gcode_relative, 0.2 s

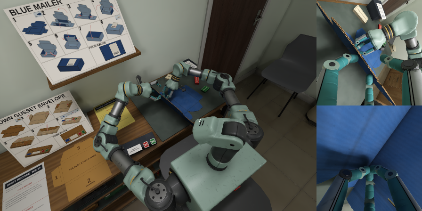R 594 -158 38, -6 54 -84, -15 83 54, 0, tips 0 -6 145, 6 4 147, -5 4 147. L 561 -74 188, 12 -79 -60, 9 -59 80, 56, tips 0 36 146, 31 -18 147, -32 -18 147. Base. Camera -42 234 862, 57 -29 -77, -52 -85 -6

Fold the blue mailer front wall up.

T1 G91 G1 X-25.4 Y11.2 Z28.9 A-6.5 B-8.2 C4.0 S33.3
T1 M100 (thumb) 0.0 19.8 -16.0
T1 M100 (index) -23.3 -13.4 -26.2
T1 M100 (middle) 22.5 -14.4 -27.0
T2 G91 G1 X-4.8 Y27.3 Z-19.1 A-2.3 B-0.6 C-0.3 S55.6
